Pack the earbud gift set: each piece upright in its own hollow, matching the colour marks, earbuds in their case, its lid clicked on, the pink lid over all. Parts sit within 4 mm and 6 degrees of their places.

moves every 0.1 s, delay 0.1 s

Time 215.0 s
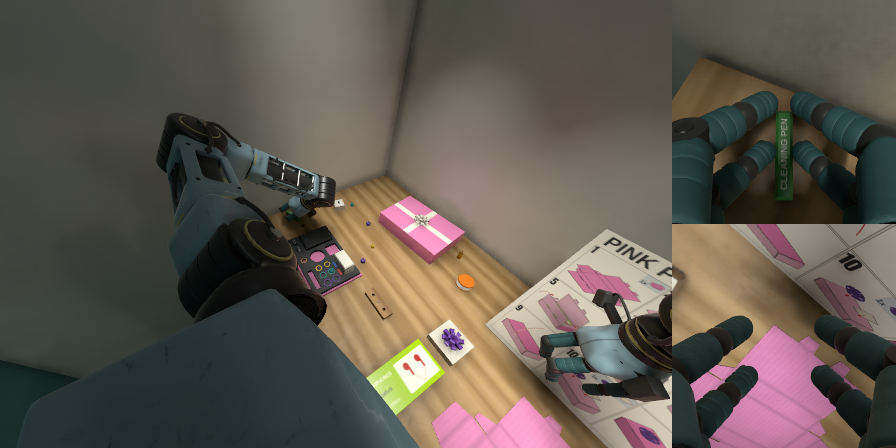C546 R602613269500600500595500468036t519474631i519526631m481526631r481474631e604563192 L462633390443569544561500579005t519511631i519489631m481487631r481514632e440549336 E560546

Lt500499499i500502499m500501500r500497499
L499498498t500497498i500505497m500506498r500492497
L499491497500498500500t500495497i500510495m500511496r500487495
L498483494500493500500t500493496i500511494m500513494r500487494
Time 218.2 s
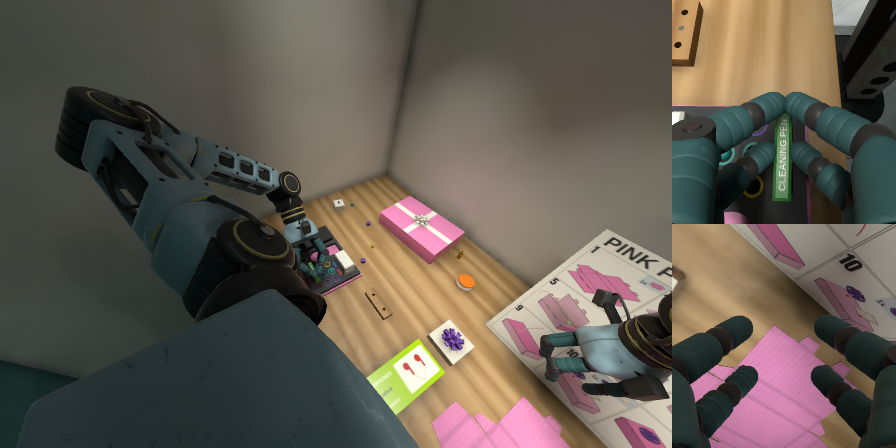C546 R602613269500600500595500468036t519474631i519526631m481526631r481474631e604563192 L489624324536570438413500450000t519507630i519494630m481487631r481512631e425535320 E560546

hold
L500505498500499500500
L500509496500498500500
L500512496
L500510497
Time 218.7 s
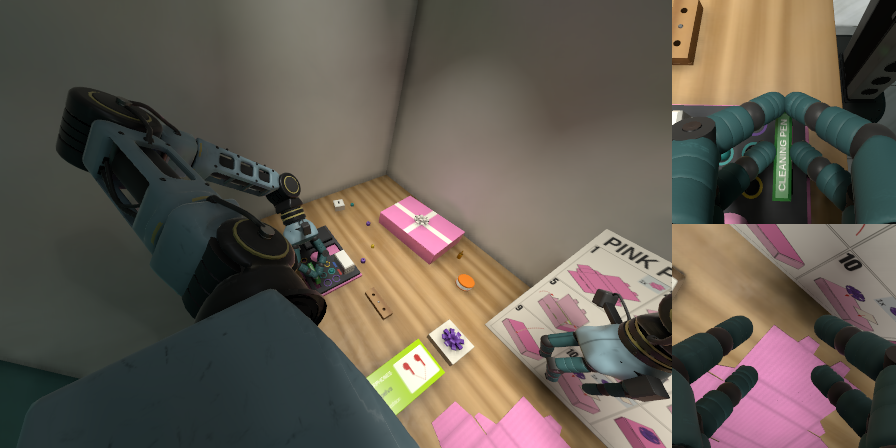C546 R602613269500600500595500468036t519474631i519526631m481526631r481474631e604563192 L489626324536570438414500449000t519507630i519494630m481487631r481512631e426536321 E560546

L500509498
L500508498
L499507499
L499506499
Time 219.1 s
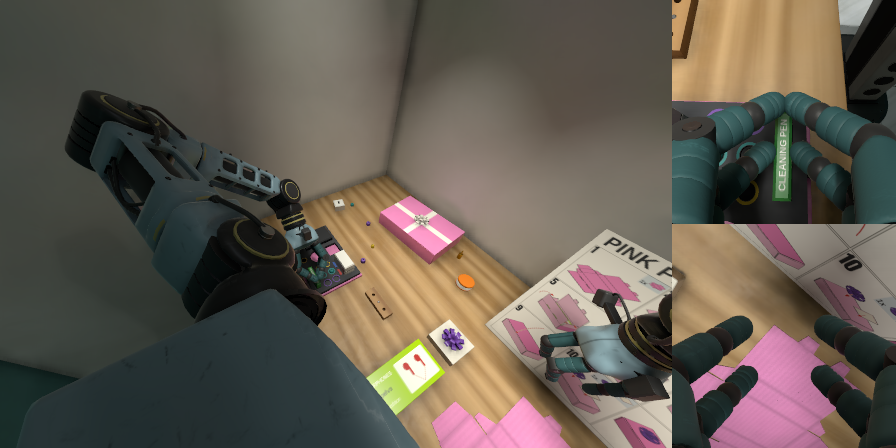C546 R602613269500600500595500468036t519474631i519526631m481526631r481474631e604563192 L489629323537569438414500448000t519507630i519494630m481487631r481512631e426537322 E560546

hold
hold
hold
hold
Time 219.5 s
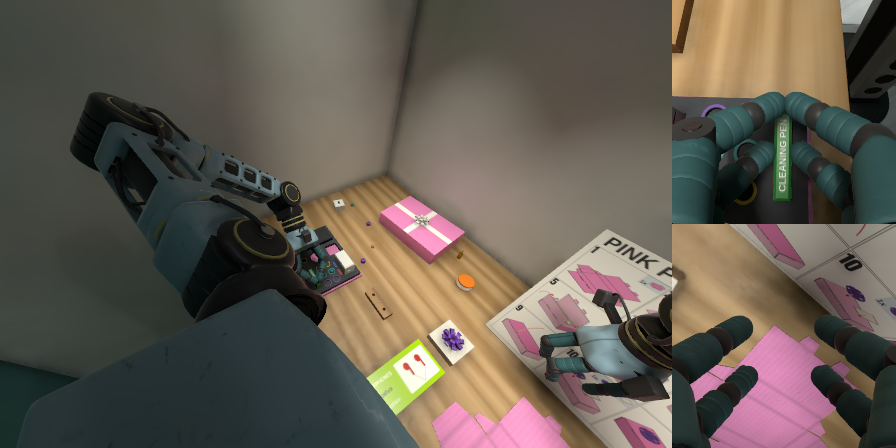C546 R602613269500600500595500468036t519474631i519526631m481526631r481474631e604563192 L489631323537570438414500448000t519507630i519494630m481487631r481512631e427538323 E560546

hold
hold
hold
hold
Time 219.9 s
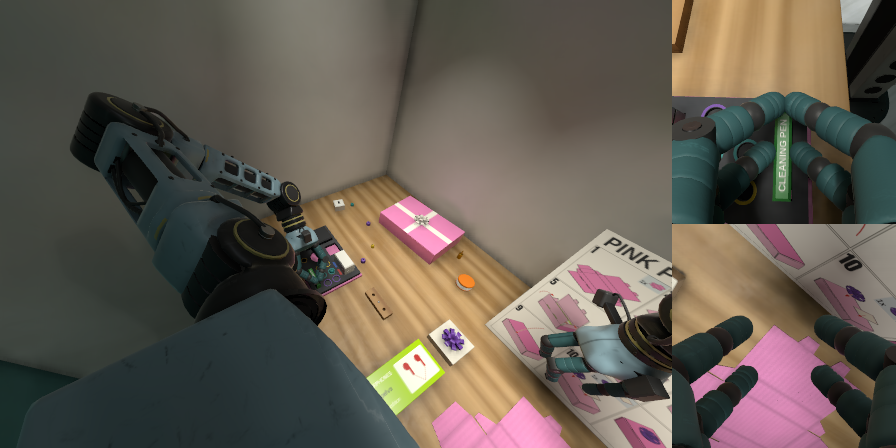C546 R602613269500600500595500468036t519474631i519526631m481526631r481474631e604563192 L489631323537570438414500448000t519507630i519494630m481487631r481512631e427538323 E560546

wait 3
Lt500500499i500501500m500503499r500497499
Lt500504500i500496500m500500499r500501499
Lt500508501i500491501m500497500r500504500
Lt500508501i500491501m500497500r500504500
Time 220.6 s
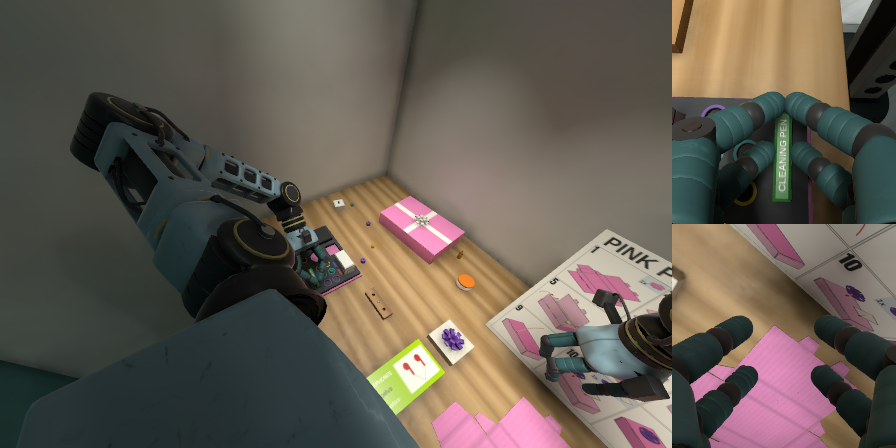C546 R602613269500600500595500468036t519474631i519526631m481526631r481474631e604563192 L489631323537570438414500448000t519508630i519493630m481487631r481512631e427538323 E560546

hold
hold
hold
hold
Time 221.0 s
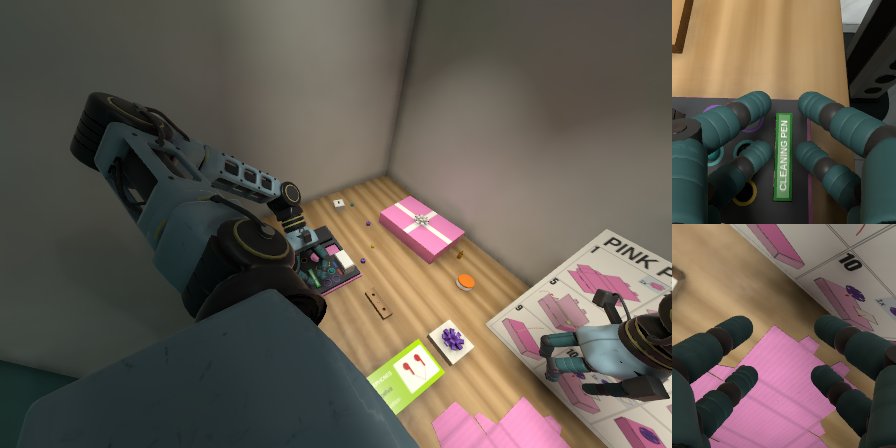C546 R602613269500600500595500468036t519474631i519526631m481526631r481474631e604563192 L489631323537570438414500448016t519516631i519484631m481484631r481516631e427538323 E560546

L500497499
L500494499
L500491499
L500488499
L500488499
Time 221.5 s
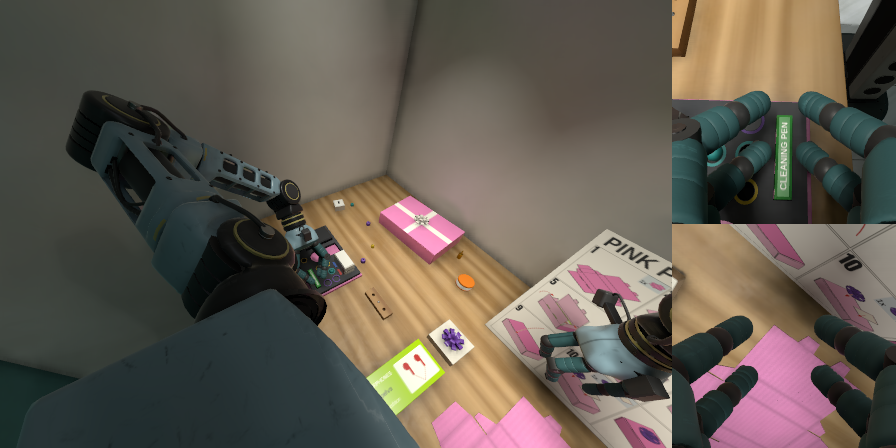C546 R602613269500600500595500468036t519474631i519526631m481526631r481474631e604563192 L489629323537570438414500448016t519516631i519484631m481484631r481516631e426537322 E560546

L500489499
L500493498
hold
hold
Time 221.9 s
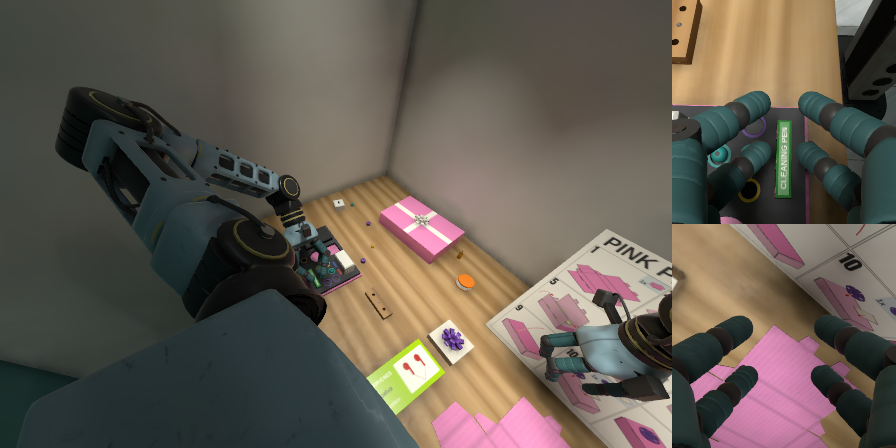C546 R602613269500600500595500468036t519474631i519526631m481526631r481474631e604563192 L489626323537570438414500448016t519516631i519484631m481484631r481516631e426536320 E560546

hold
L501496506502500500500t500508500i500492500m500492500r500508500
L502494516504501502500t500515500i500484500m500485500r500515500
L506492535509502504500m500486500r500514500
L509493551513504507500
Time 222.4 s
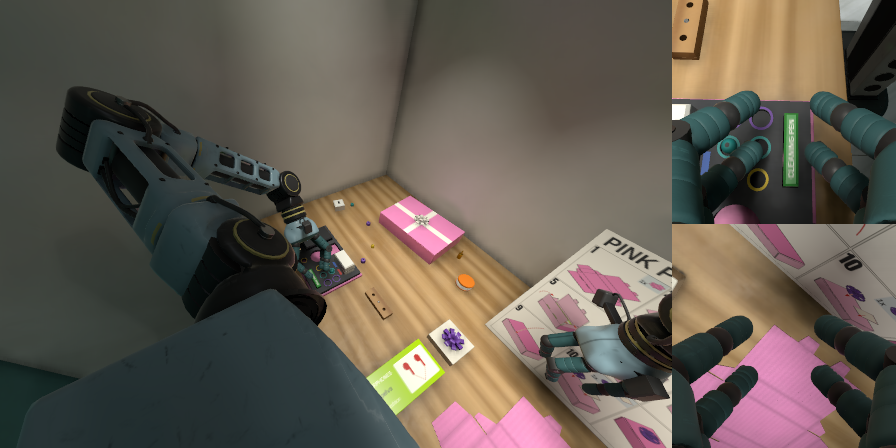C546 R602613269500600500595500468036t519474631i519526631m481526631r481474631e604563192 L489624327536572440414500449035t519526631i519475632m481475631r481525631e426536321 E560546

L513493566519506510500t500503500
L515493574524507513500
L516493577529508514500
L516492578533508514500
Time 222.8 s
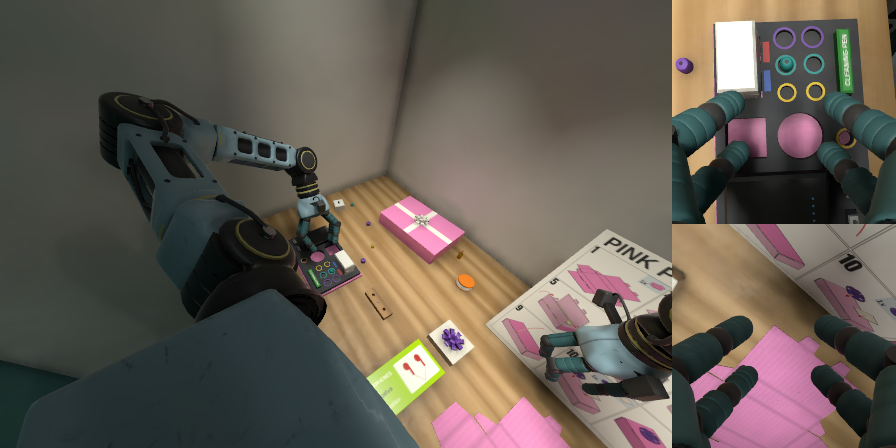C546 R602613269500600500595500468036t519474631i519526631m481526631r481474631e604563192 L493623350522587455410499456047t519531631i519468631m481469631r481531631e430539327 E560546

L517492577535509514500
L517492577535509513500
L517494576534509512500
L516497575533508510500
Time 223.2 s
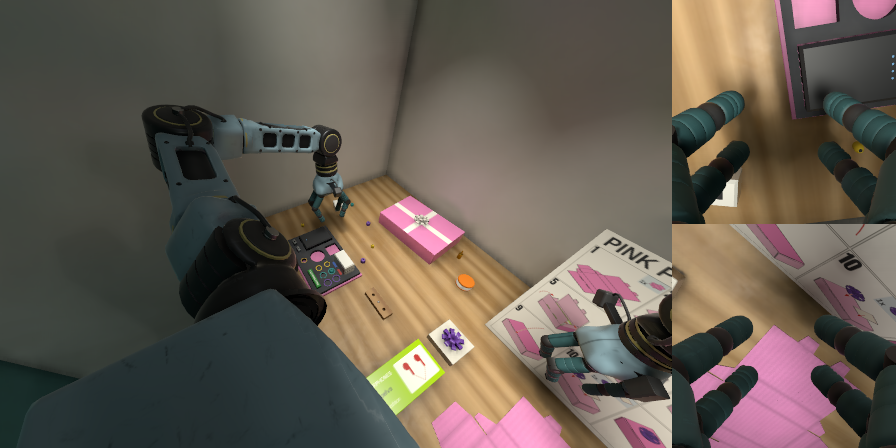C546 R602613269500600500595500468036t519474631i519526631m481526631r481474631e604563192 L498621377503599490406500466047t519531631i519468631m481469631r481531631e438545335 E560546

L515504571529507508500
L513510562525506506500
L510515544518504504500
L506517525512503503500
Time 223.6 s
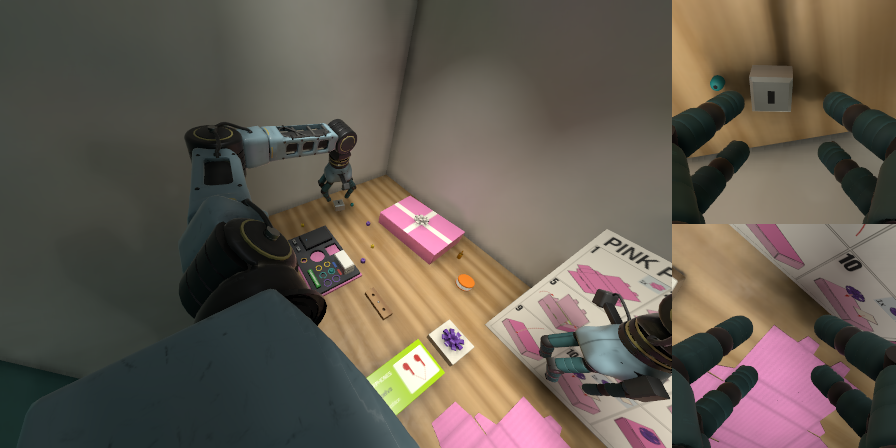C546 R602613269500600500595500468036t519474631i519526631m481526631r481474631e604563192 L502622402494598521404500473047t519531631i519468631m481469631r481531631e447555341 E560546

L502512510
L500506503504501501500
hold
hold
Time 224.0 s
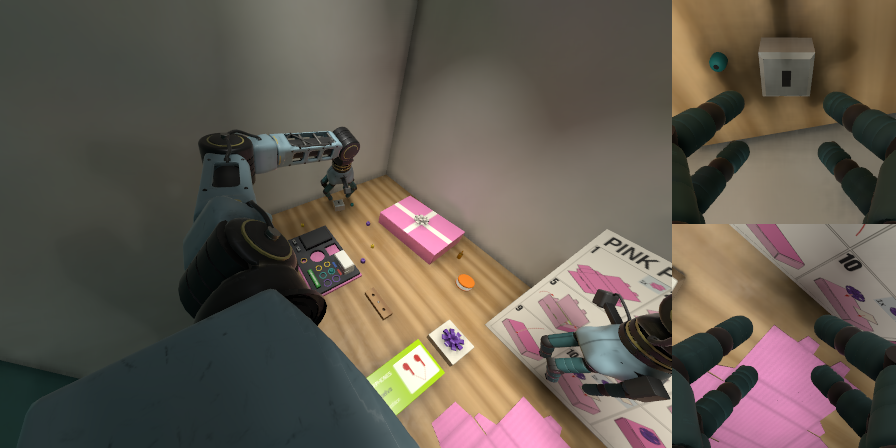C546 R602613269500600500595500468036t519474631i519526631m481526631r481474631e604563192 L503626407493596528403500475047t519531631i519468631m481469631r481531631e450558342 E560546

hold
L499504498
L498509497500499500500
L498514497
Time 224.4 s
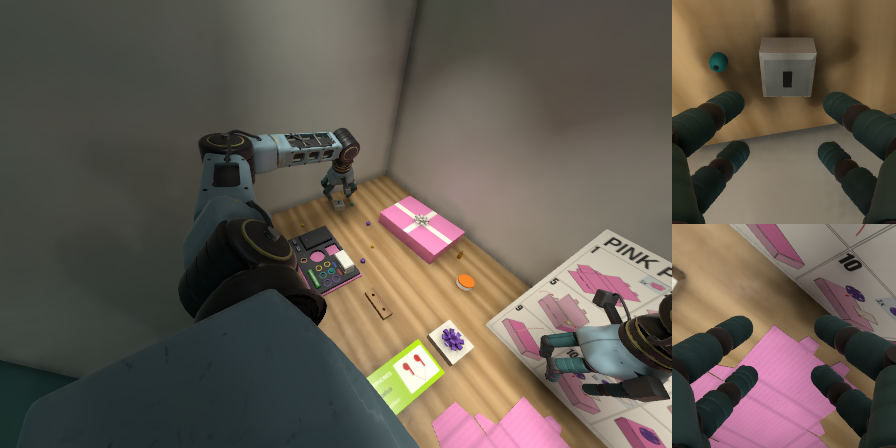C546 R602613269500600500595500468036t519474631i519526631m481526631r481474631e604563192 L503627407493595529403500475047t519531631i519468631m481469631r481531631e450558342 E560546

L499516497
L500514498
L500510498
hold
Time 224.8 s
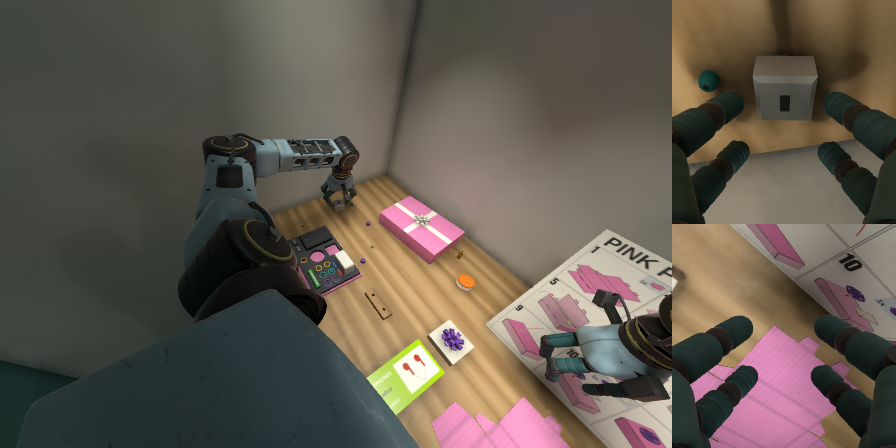C546 R602613269500600500595500468036t519474631i519526631m481526631r481474631e604563192 L503633406492596528403500474047t519531631i519468631m481469631r481531631e451560342 E560546

L499501499
hold
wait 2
L500500499t500495500i500505500m500505500r500495500
hold
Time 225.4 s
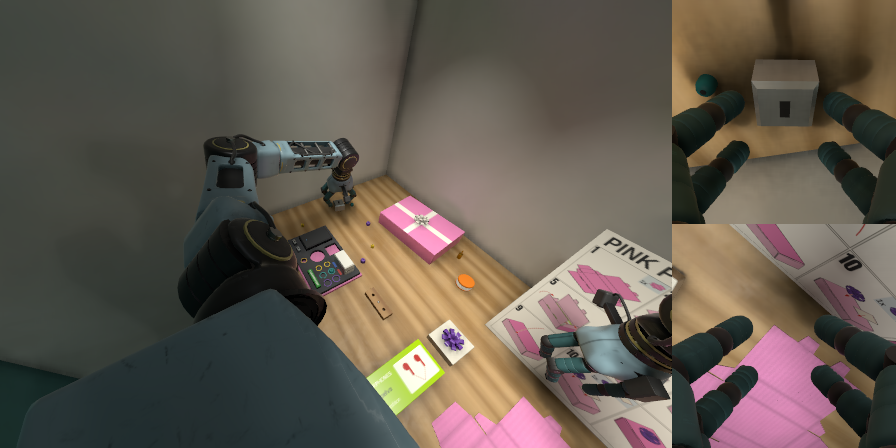C546 R602613269500600500595500468036t519474631i519526631m481526631r481474631e604563192 L503634406492596529403500474047t519531631i519468631m481469631r481531631e451560342 E560546

Lt500495500i500505500m500505500r500495500
Lt500495500i500506500m500505500r500495500
Lt500495500i500506500m500506500r500495500
Lt500495500i500506500m500506500r500495500
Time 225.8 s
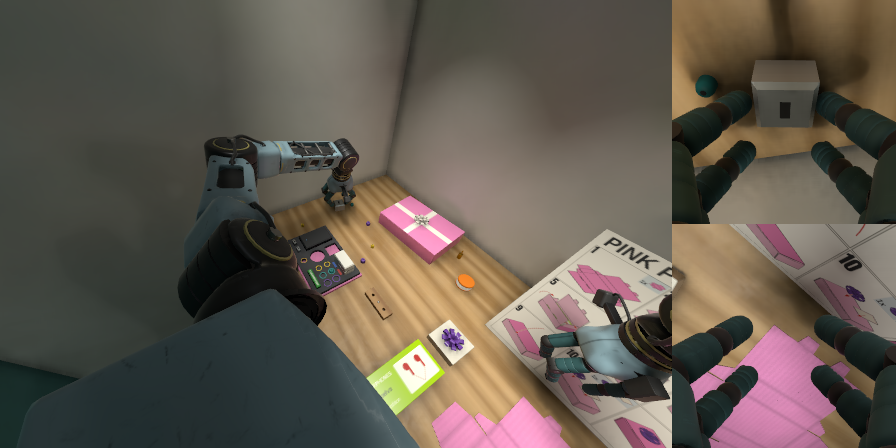C546 R602613269500600500595500468036t519474631i519526631m481526631r481474631e604563192 L503634406492596529403500474036t519526631i519473631m481474631r481526631e451561342 E560546

Lt500500499i500501500m500506500r500495500
Lm500506499r500495500
Lm500506500r500495500
Li500501499m500505500r500495500
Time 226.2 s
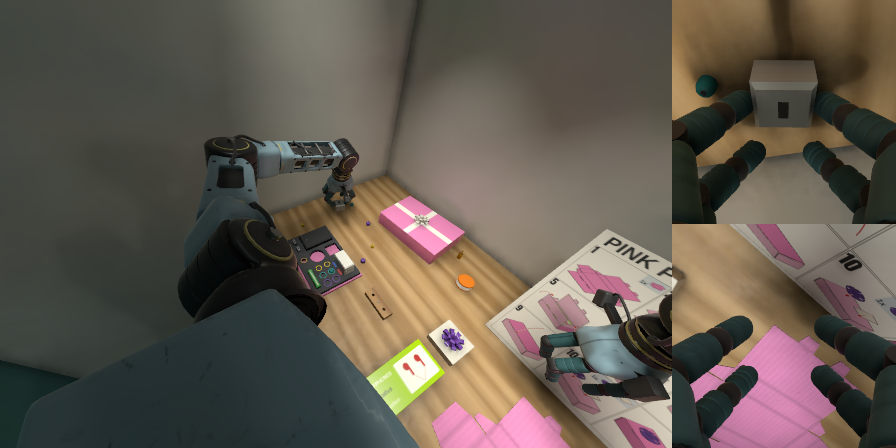C546 R602613269500600500595500468036t519474631i519526631m481526631r481474631e604563192 L503634406492596529403500474034t519525631i519474632m481481631r481520631e451561342 E560546

Lt500501500m500505500r500495500
Lm500505500r500495500
Lm500505500r500495500
Lm500505500r500495500
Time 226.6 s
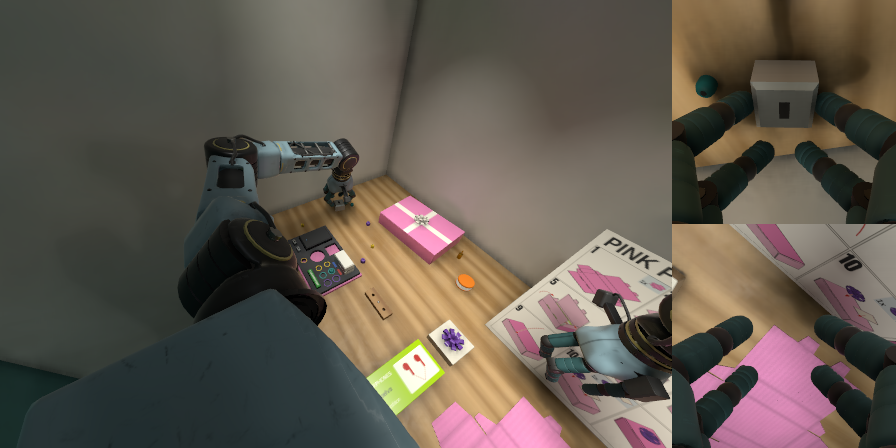C546 R602613269500600500595500468036t519474631i519526631m481526631r481474631e604563192 L503634406492596529403500474035t519526631i519475631m481486631r481515631e451561342 E560546

Lm500505500r500495500
Lm500505500r500495500
Lm500505500r500495500
Lr500495500
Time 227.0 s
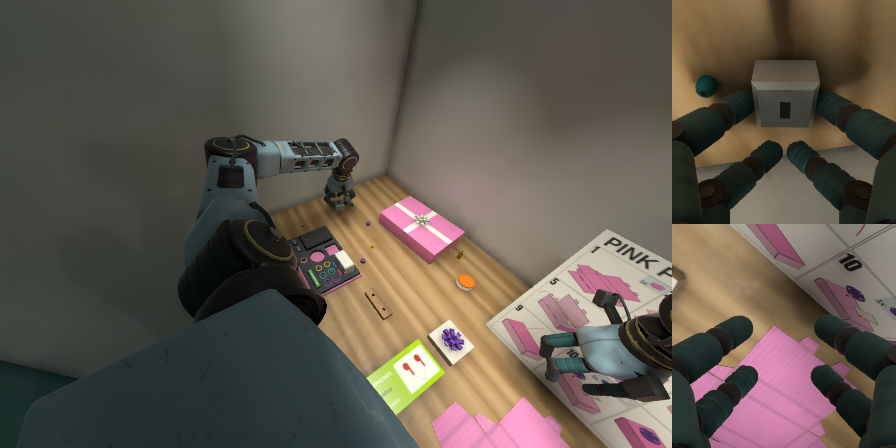C546 R602613269500600500595500468036t519474631i519526631m481526631r481474631e604563192 L503634406492596529403500474035t519526631i519475631m481492631r481509631e451561342 E560546

Lt500497500i500506499m500505498r500496498
L499498498t500491498i500514496m500512494r500489494
L499491497t500487496i500521493m500519489r500482490
L499482494500499500500t500487496r500482490
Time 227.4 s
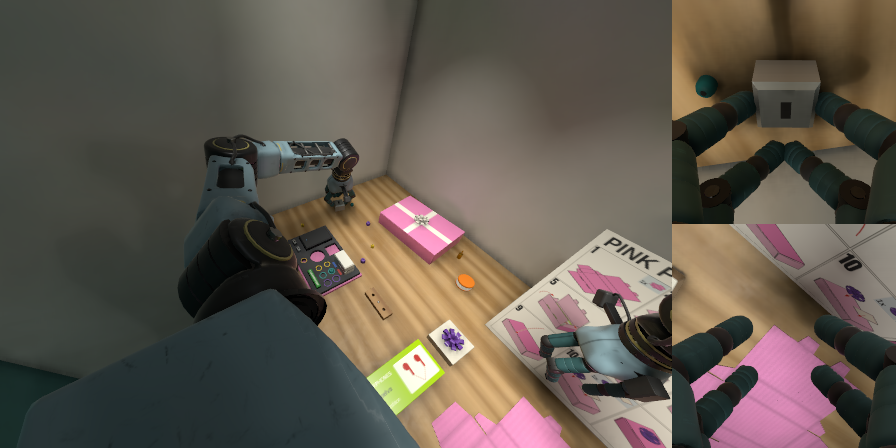C546 R602613269500600500595500468036t519474631i519526631m481526631r481474631e604563192 L503634406492596529403500474031t519525631i519477631m481495631r481506631e451560342 E560546

L497473479500496500500i500520493
L496469460500494500500m500518490
L493474440500491500500
L491482427500489500500e473470484
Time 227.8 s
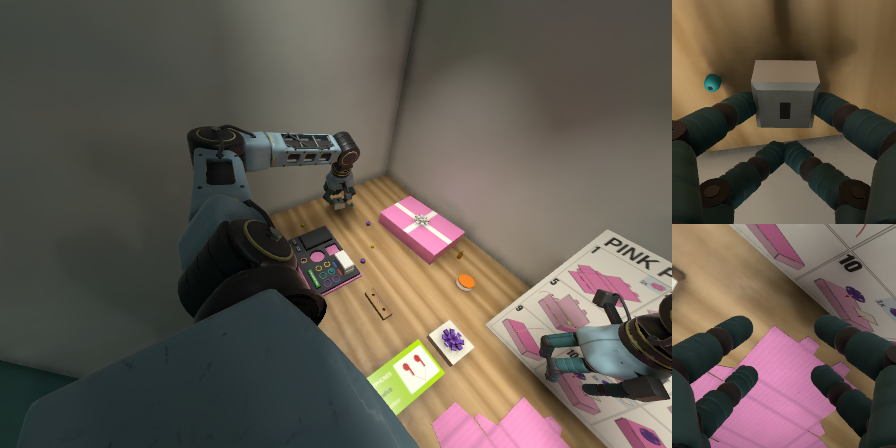C546 R602613268500600500595500468036t519474631i519526631m481526631r481474631e604563192 L502625398491595529405500470030t519524630i519477631m481495631r481506630e447555340 E560546

L490492420499488500500
L490498419499487500500
L491504423499488500500
L492508430498490500500
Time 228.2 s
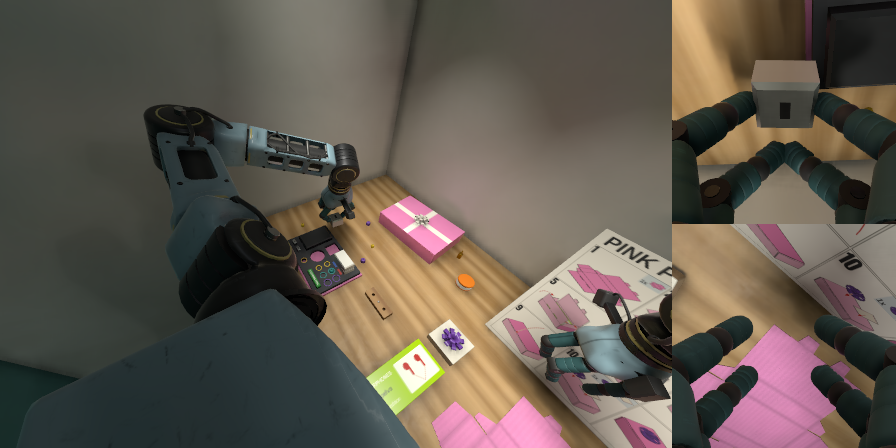C546 R602613269500600500595500468036t519474631i519526631m481526631r481474631e604563192 L500622372488595528410501457030t519524630i519477631m481495631r481506630e438545335 E560546

L493512447498493500500
L496514466
L498511483
L499506493499499500500
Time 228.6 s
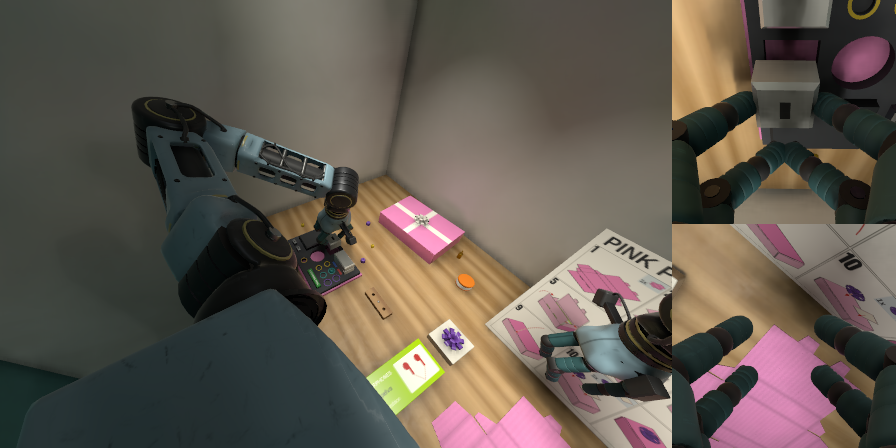C546 R602613269500600500595500468036t519474631i519526631m481526631r481474631e604563192 L498626356486595527413501450030t519524630i519477631m481495631r481506630e436542333 E560546

hold
hold
hold
L499500499
L499502499
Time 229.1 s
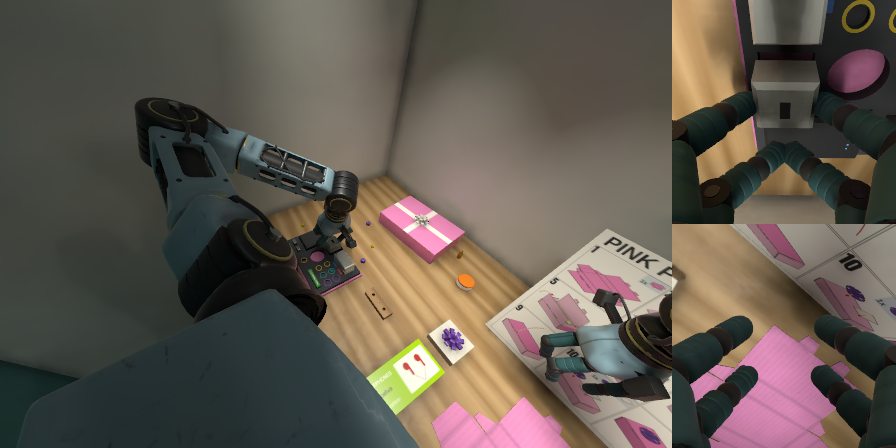C546 R602613269500600500595500468036t519474631i519526631m481526631r481474631e604563192 L498627355485596526414500450030t519524630i519477631m481495631r481506630e437542333 E560546

L499504499
L499504499
L500506499
L500508499
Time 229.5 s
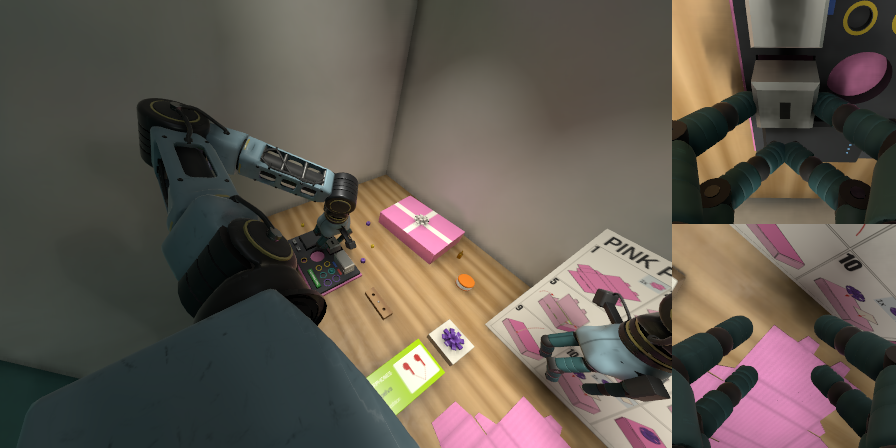C546 R602613269500600500595500468036t519474631i519526631m481526631r481474631e604563192 L497629355485596526414500450030t519524630i519477631m481495631r481506630e437542334 E560546

L500509499
L499507499
hold
L500503497
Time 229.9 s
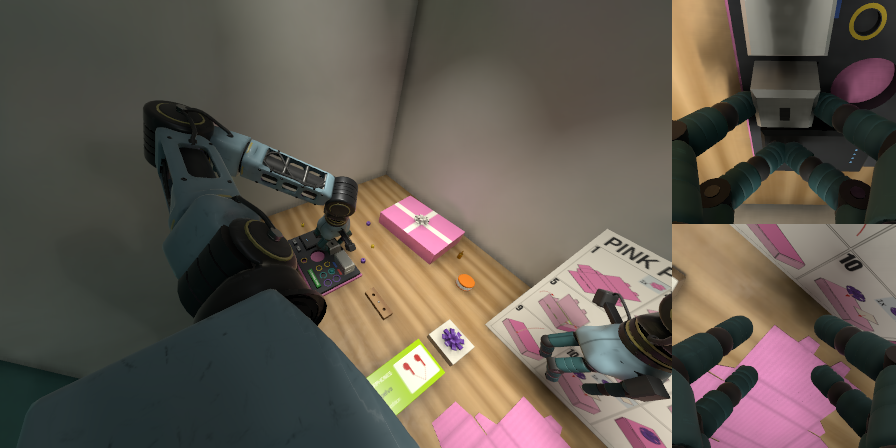C546 R602613269500600500595500468036t519474631i519526631m481526631r481474631e604563192 L497632355485596525414500450030t518524630i519477631m481495631r481506630e438543334 E560546

hold
hold
hold
Lt500494499i500510497m500509496r500491496
Lt500501500i500501500m500501500r500501500
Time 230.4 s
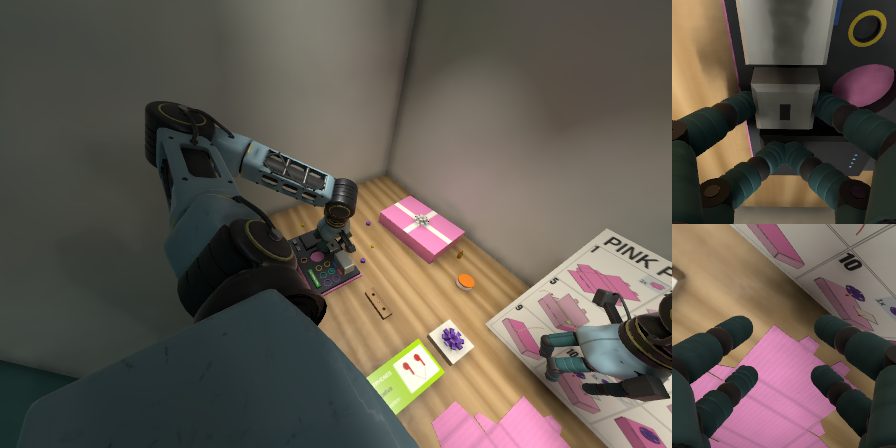C546 R602613269500600500595500468036t519474631i519526631m481526631r481474631e604563192 L497632355485596526414500450030t518524630i519477631m481495631r481506630e438544335 E560546

Lt500502500i500498500m500498500r500502500
Lt500504500i500496500m500496500r500504500
Lt500508500i500491500m500486500r500513500
Lt500509500m500479500r500519500
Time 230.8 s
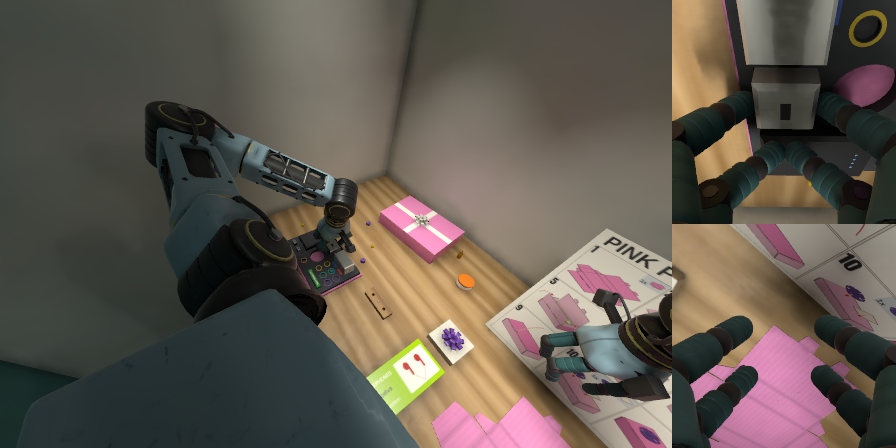C546 R602613269500600500595500468036t519474631i519526631m481526631r481474631e604563192 L497632355485596526414500450035t518527630i519475631m481493631r481509631e438544335 E560546

Lt500503501i500497500m500479500r500518500
Lt500497501i500502500r500514500
L500497499t500494500m500494500r500506500
L500493499t500496500m500499500r500501500
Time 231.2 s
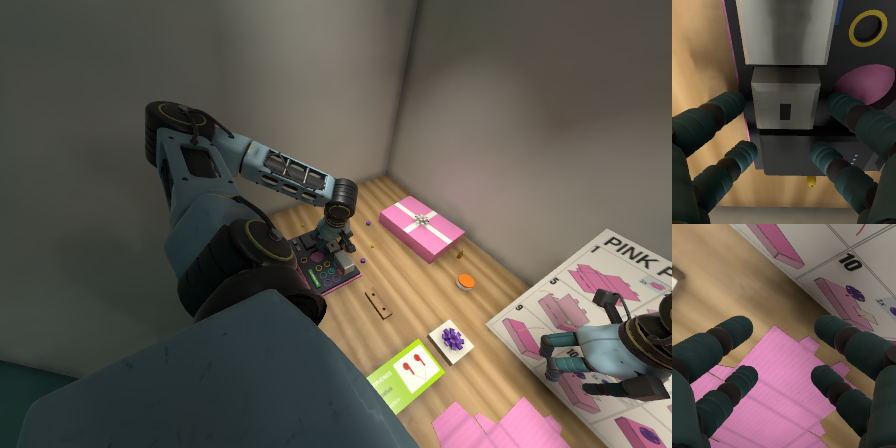C546 R602613269500600500595500468036t519474631i519526631m481526631r481474631e604563192 L497632355485596526414500450047t518532631i519469631m481472631r481527631e438544335 E560546

L503483498500499500500
L510469496500496499500m500501500
L526463490498492499500
L547466483497487498500
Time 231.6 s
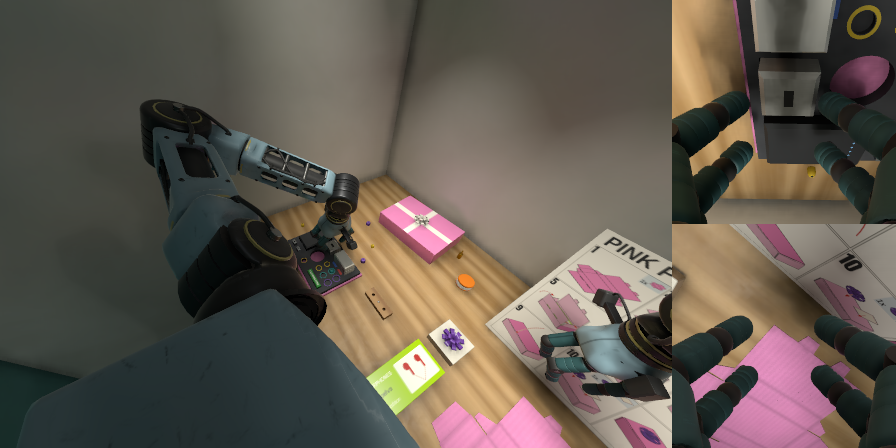C546 R602613269500600500595500468036t519474631i519526631m481526631r481474631e604563192 L499627354485596525414501448041t518528631i519471631m481471631r481529631e437543334 E560546

L564476478496483497500
L573485476495479496500
L576491474495476495500e573560522
L577495472495474494500e578551513
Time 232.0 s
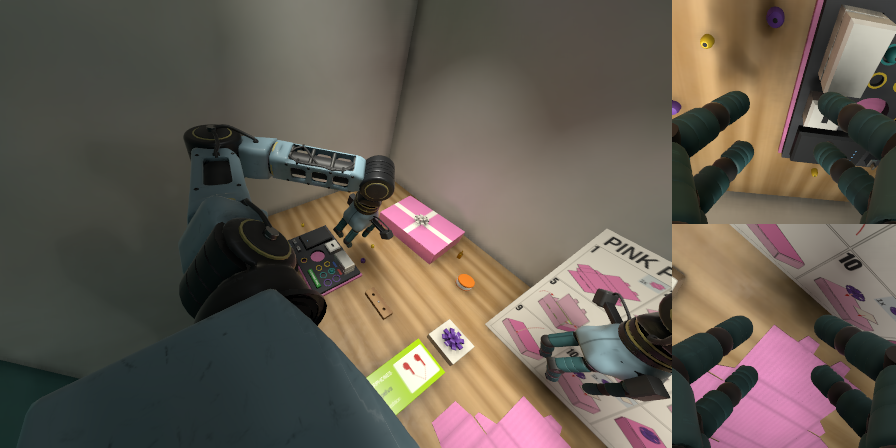C546 R602613269500600500595500468036t519474631i519526631m481526631r481474631e604563192 L517618349485597518425501434040t518528631i519471631m481472631r481528631e450557342 E560546

L577497471496473494500
L577499471496472493500e575526499
L577500472496472493500e572517493
L576501472497473492500
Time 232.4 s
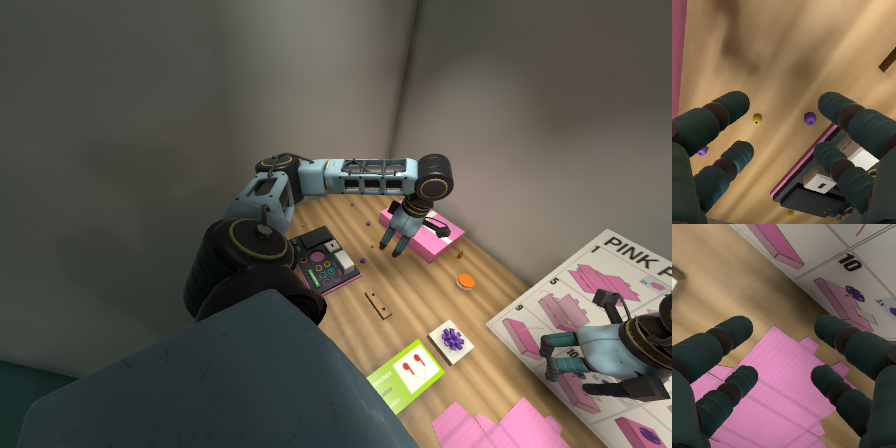C546 R602613269500600500595500468036t519474631i519526631m481526631r481474631e604563192 L543617340487599508450500414040t518528631i519471631m481472631r481528631e476572345 E560546

L576503472498474492500
L575507472499475492500
L571514473500478492500
L564523475500481493500
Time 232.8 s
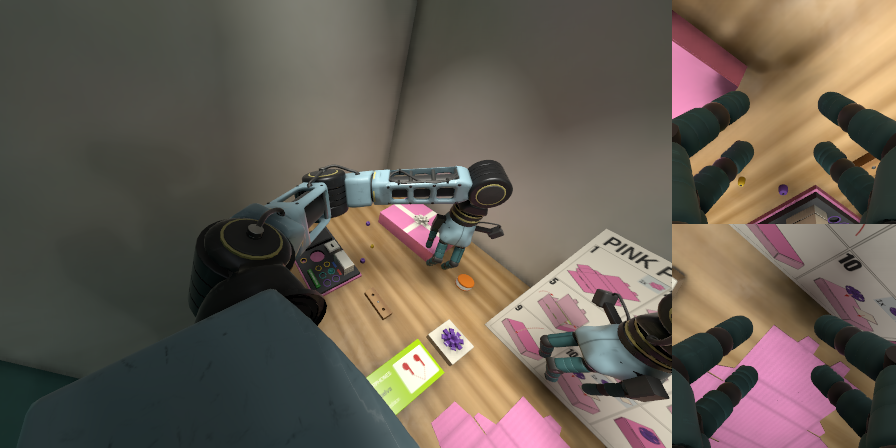C546 R601613269500600500595500468036t519474631i519526631m481526631r481474631e604563192 L570618331493600501479499402040t518528631i519471631m481472631r481528631e499577340 E560546

L549528480500486494500
L530527487501491496500
L514520494501495497500
L504512498
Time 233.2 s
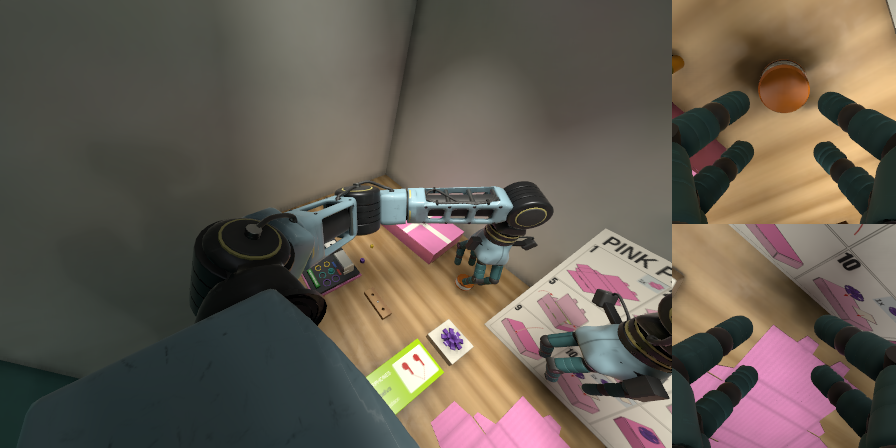C546 R601613269500600500595500468036t519474631i519526631m481526631r481474631e603563192 L588626325498600499498499400040t518528631i519471631m481472631r481528631e513580331 E560546

hold
hold
hold
hold
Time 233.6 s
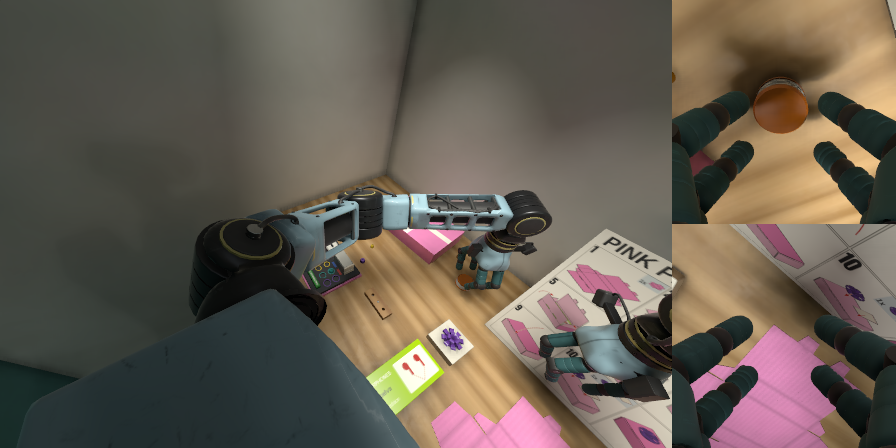C546 R601613269500600500595500468036t519474631i519526631m481526631r481474631e604563192 L590629324500600500500500400040t518528631i519471631m481472631r481528631e514581330 E560546

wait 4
L499503500t500502500i500498500m500498500r500502500
L499508501
L500513501
L500514501500500499500
L499512500
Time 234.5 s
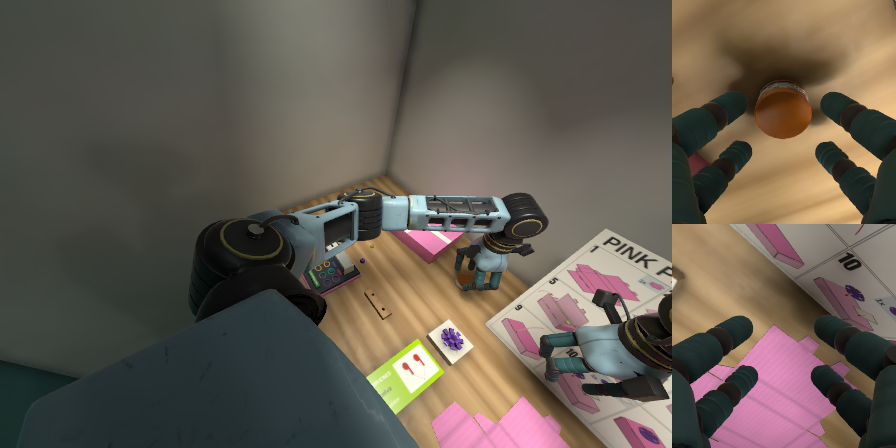C546 R601613269500600500595500468036t519474631i519526631m481526631r481474631e604563192 L590632325500600500500500400043t518530631i519470631m481470631r481530631e514582330 E560546

L499509500
hold
hold
L499500499
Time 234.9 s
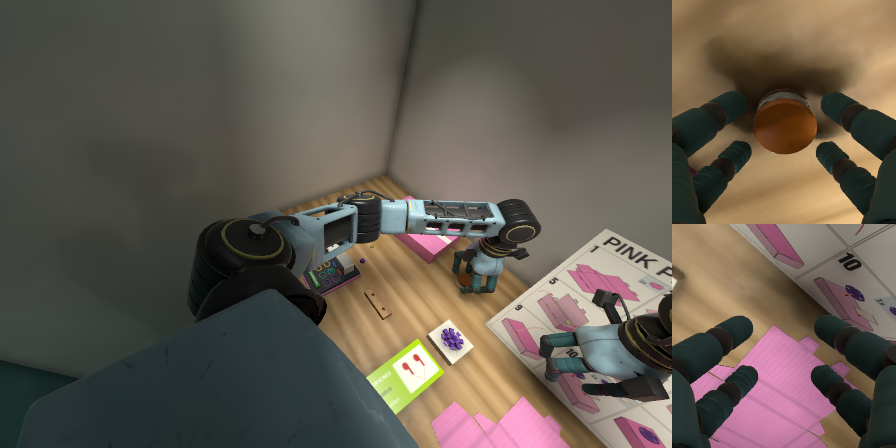C546 R601613269500600500595500468036t519474631i519526631m481526631r481474631e604563192 L590635325500600500500500400044t518530631i519470631m481470631r481530631e513583330 E560546

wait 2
Lt500495500i500505500m500505500r500495500
L499500499
Lt500495500i500505500m500505500
Lt500495500i500505500m500505500r500495500
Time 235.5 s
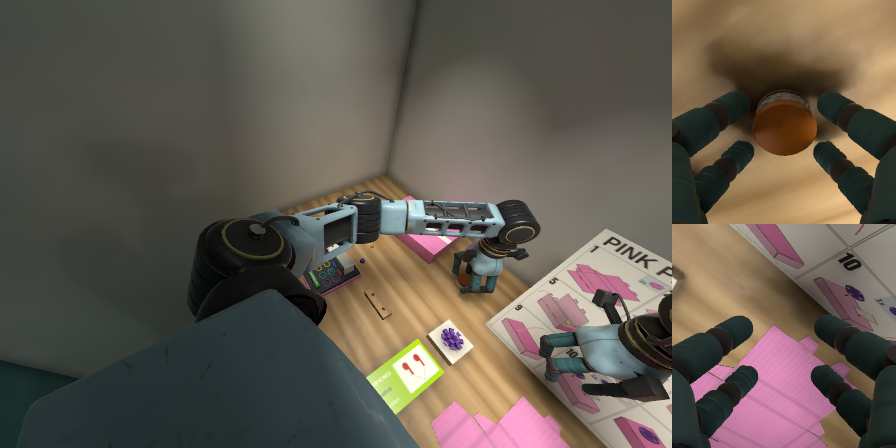C546 R601613269500600500595500468036t519474631i519526631m481526631r481474631e604563192 L590636325500600500500500400038t518527631i519473631m481473631r481527631e513583330 E560546

Lt500495500i500505500m500505500r500495500
Lt500495500i500505500m500505500r500495500
Lt500495500i500505500m500505500r500495500
Lt500499500i500505500m500501500r500495500
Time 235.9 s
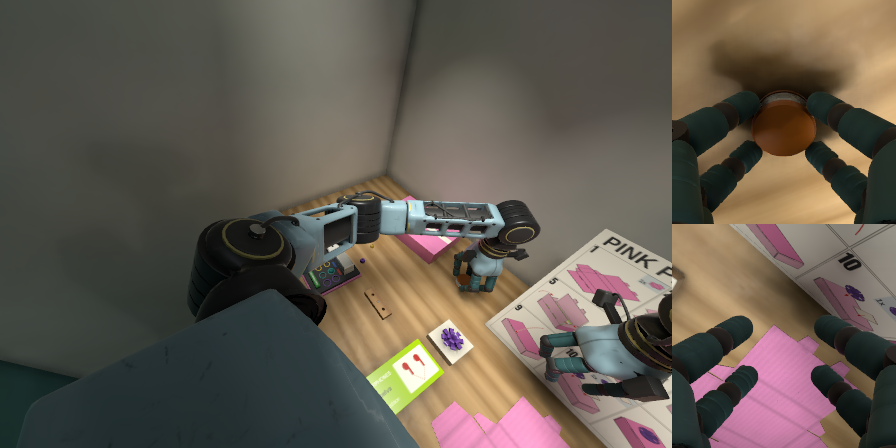C546 R601613269500600500595500468036t519474631i519526631m481526631r481474631e604563192 L590636325500600500500500400027t518521631i519478631m481478631r481522631e513583330 E560546

Li500501500r500498500
Lt500495498i500506498m500507498r500495498
Lt500491497i500512496m500514496r500489496
Lt500488496i500517494m500518494r500484494
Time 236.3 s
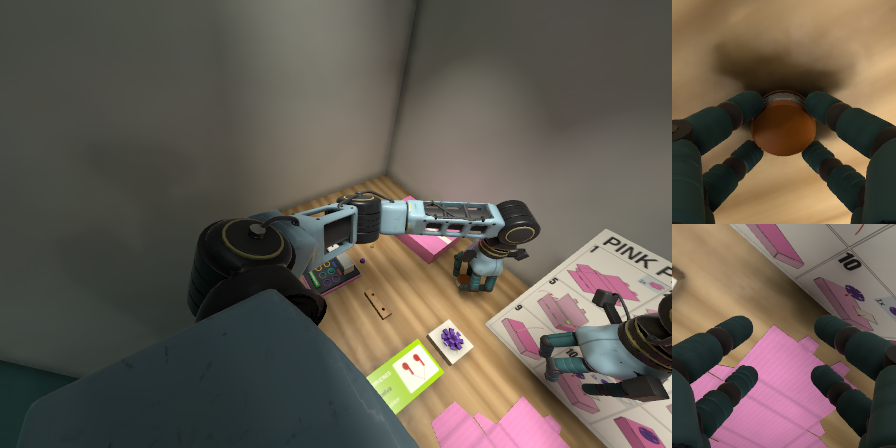C546 R601613269500600500595500468036t519474631i519526631m481526631r481474631e604563192 L590636325500600500500500400024t519520631i519480631m481479631r481520631e513583330 E560546

hold
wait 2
Lt499492497r500485494
hold
L499498500
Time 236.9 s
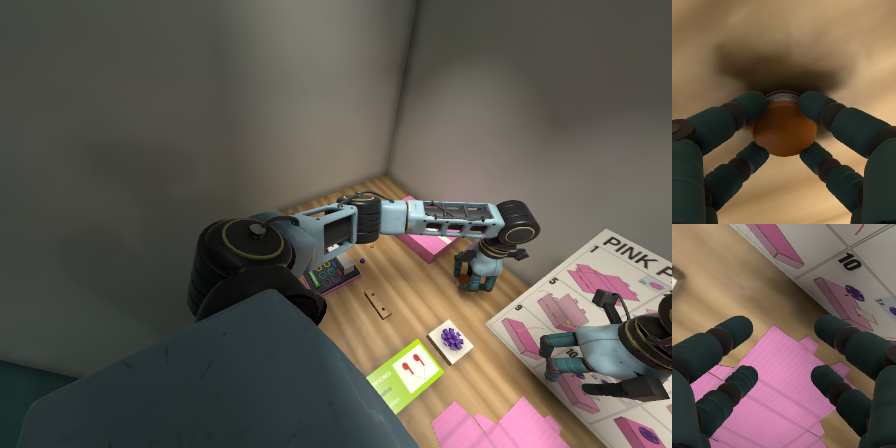C546 R601613269500600500595500468036t519474631i519526631m481526631r481474631e604563192 L590636325500600500500500400018t519516630i519482631m481482631r481518630e513583329 E560546

L499492500
L497484500500499500500
L488471502500498500500e493490511
L475462504500496500500e482488518
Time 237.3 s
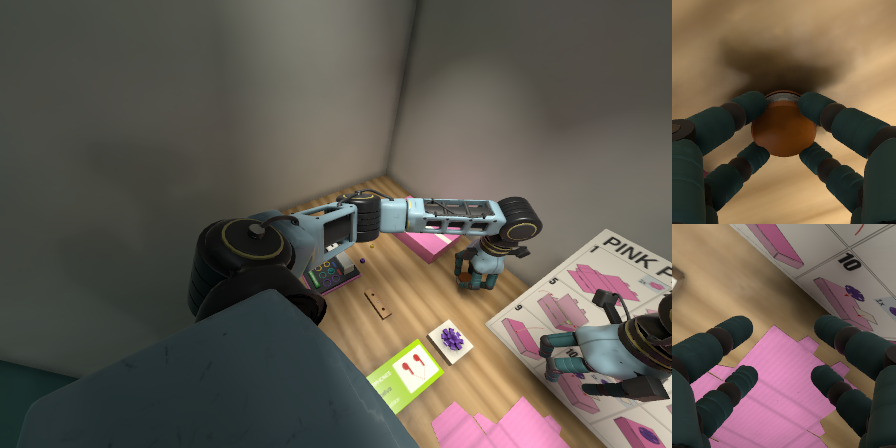C546 R601613269500600500595500468036t519474631i519526631m481526631r481474631e604563192 L589633325500600500501500400018t519516630i519482631m481483630r481518630e513583330 E560546

L457460508500494500500
L443465510500492501500
L433475513500491501500
L428482514499490501500
